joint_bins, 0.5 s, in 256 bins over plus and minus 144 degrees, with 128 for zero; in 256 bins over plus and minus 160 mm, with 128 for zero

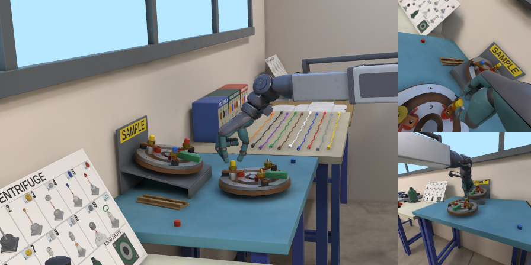R joints 22 85 150 28 -59 -51, 728 -188 946, 0 0 -100, 94 34 0, 25, tips 15 27 122, 23 67 123, 6 67 123, -9 32 78, -18 32 70. Torso joints 700. Base. Camera 369 1379 1369, 28 -94 -21, -96 -27 -4

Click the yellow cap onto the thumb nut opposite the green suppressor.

128 127 128 128 129 128 68 128 128 128 128 128 128 128 128 128 128 128 128 128 128 128 128 128 128 128
